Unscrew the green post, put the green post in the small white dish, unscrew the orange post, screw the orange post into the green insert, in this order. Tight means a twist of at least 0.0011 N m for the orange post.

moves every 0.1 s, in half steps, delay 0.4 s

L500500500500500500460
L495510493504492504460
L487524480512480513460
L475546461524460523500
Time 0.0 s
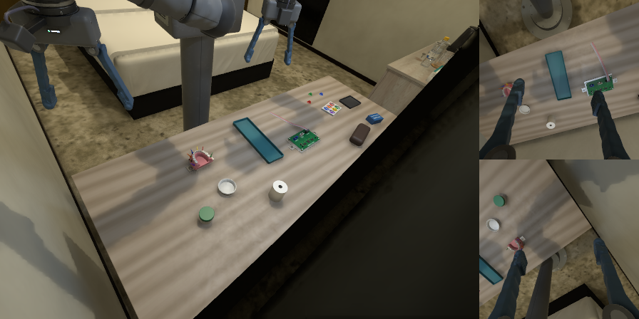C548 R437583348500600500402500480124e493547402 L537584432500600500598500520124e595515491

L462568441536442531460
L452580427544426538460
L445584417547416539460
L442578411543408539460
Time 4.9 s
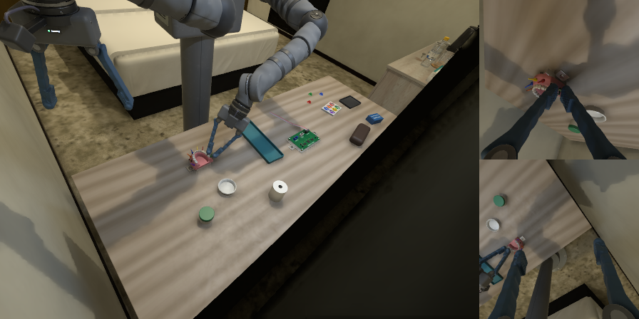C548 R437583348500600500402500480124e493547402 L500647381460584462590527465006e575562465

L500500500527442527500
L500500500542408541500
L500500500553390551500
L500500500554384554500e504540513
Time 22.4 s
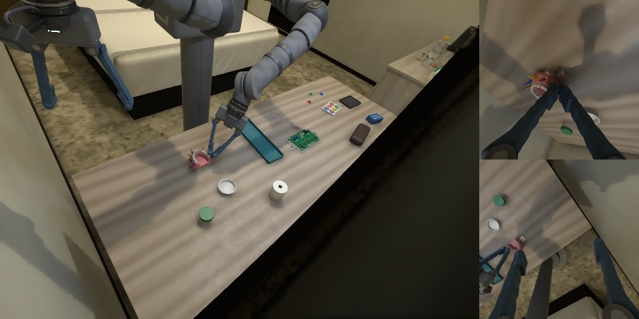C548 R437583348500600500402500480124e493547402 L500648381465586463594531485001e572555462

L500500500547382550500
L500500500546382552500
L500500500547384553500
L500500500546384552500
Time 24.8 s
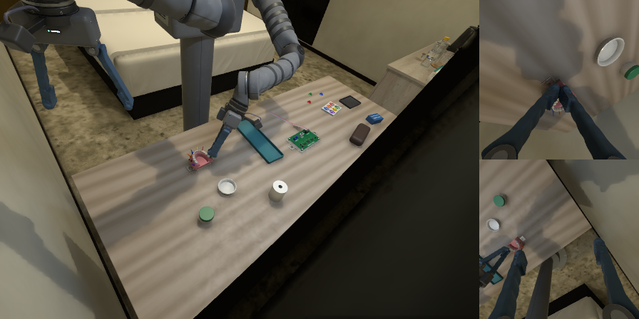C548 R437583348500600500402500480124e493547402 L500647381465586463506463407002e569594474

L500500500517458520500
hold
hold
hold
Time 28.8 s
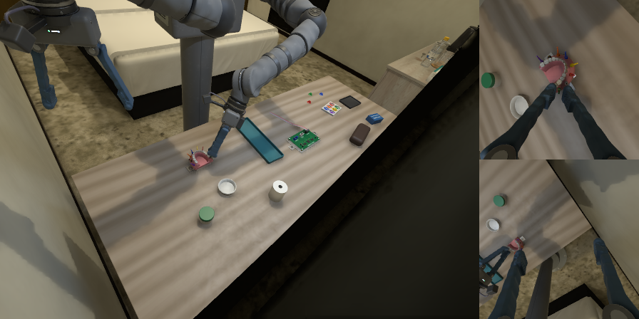C548 R437583348500600500402500480124e493547402 L500647381469588464514542590011e573560463

L500500500460620451500
L500500500460620451500
L500500500461612454500
L500502500472580466500
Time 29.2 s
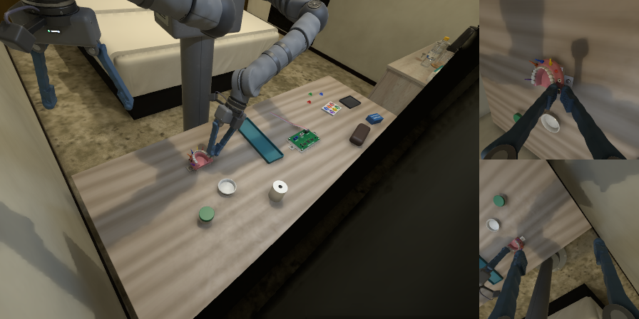C548 R437583348500600500402500480124e493547402 L500647381469588464577545545006e571555461

L498504499
hold
L499502497498504499494
hold
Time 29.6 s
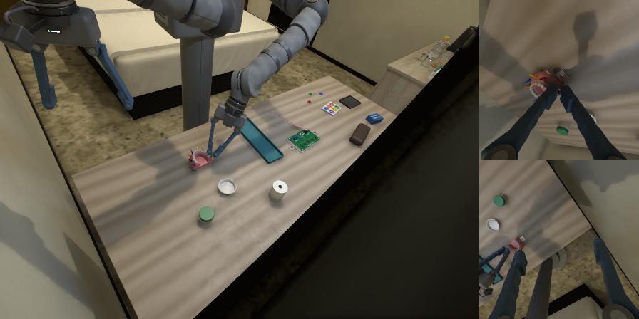C548 R437583348500600500402500480124e493547402 L500647381469588464594523475006e569551460

L500500500500500500500
hold
hold
hold
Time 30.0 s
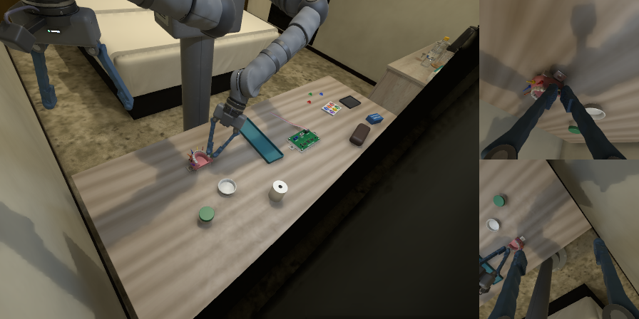C548 R437583348500600500402500480124e493547402 L500647381470588464592517464006e568550459

L500500500514460516500
L500500500527422531500
L500500500537392543500
L500500500539384546500
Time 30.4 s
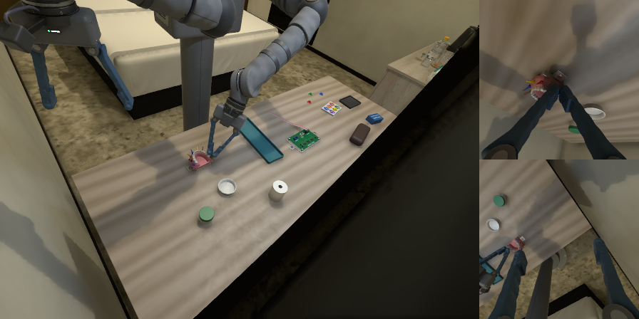C548 R437583348500600500402500480124e493547402 L500647381470588464592517464001e568550459

L500500500540380549500
L500500500540380549500
L500500500540380549500
L500500500540380549500
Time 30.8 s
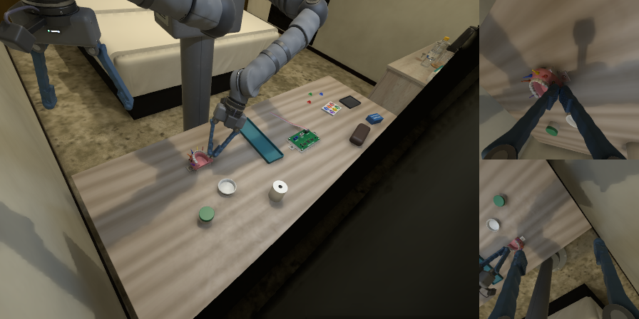C548 R437583348500600500402500480124e493547402 L500647381470589465593535509001e569552460

L500500500540380549500
L500500500540380549500
L500500500540380549500
L500500500540380549500
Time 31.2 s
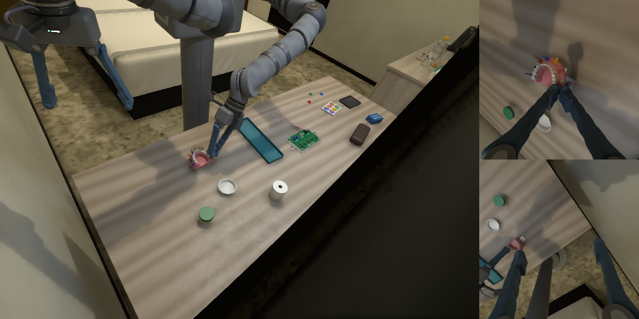C548 R437583348500600500402500480124e493547402 L500647381470589465542546578001e571557461

L500500500540380549500
L500500500540380549500
L500500500540380549500
L500500500540380549500
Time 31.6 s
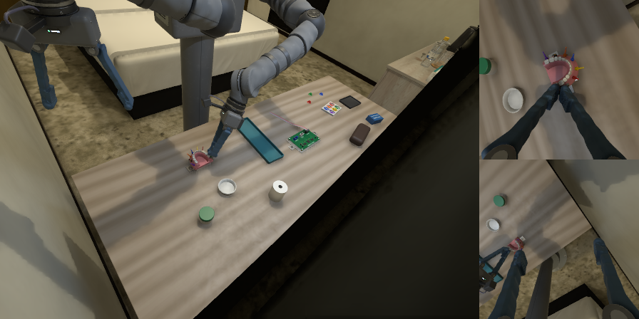C548 R437583348500600500402500480124e493547402 L500647381470588465477529593001e572561463

L500500500540380549500
L500500500542380550500
L500500500543380548500
L500500500543380548500
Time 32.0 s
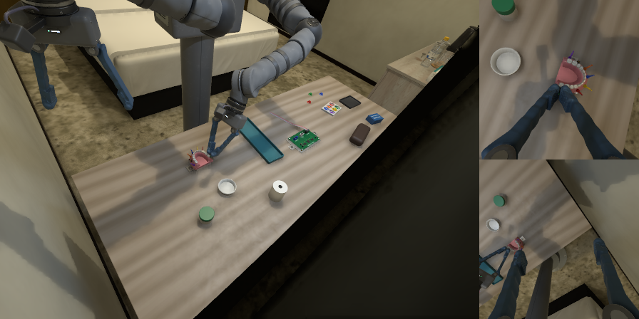C548 R437583348500600500402500480124e493547402 L500647381469588464413490549001e573570465

L500500500541378547500
L500502500541378547500
L500502500540380549500
L500502500540380549500
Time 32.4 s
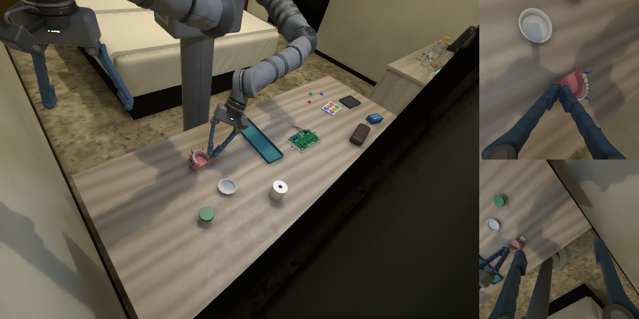C548 R437583348500600500402500480124e493547402 L500647381469588465408462486001e573576467

L500502500540380549500
L500502500541380547500
L500502500543380548500
L500500500542380550500
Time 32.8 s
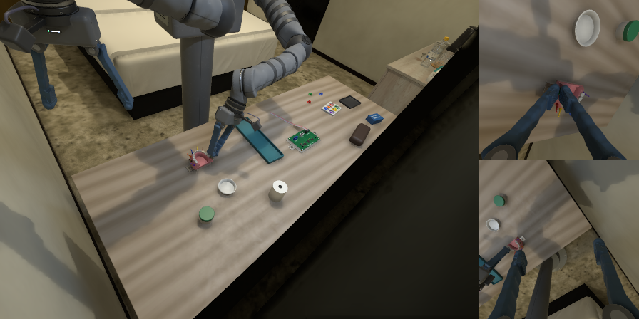C548 R437583348500600500402500480124e493547402 L500647381470588464455454424001e571584470

L500500500540380549500
L500502500538386546500
L500502500527420531500
L500502500515458519500
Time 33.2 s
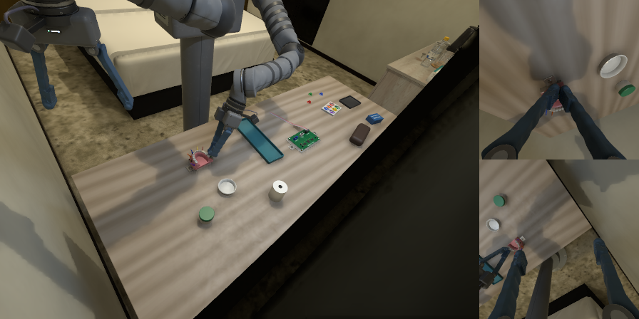C548 R437583348500600500402500480124e493547402 L500647381470589465538477410001e566594473

hold
L500502500501496503500
hold
hold
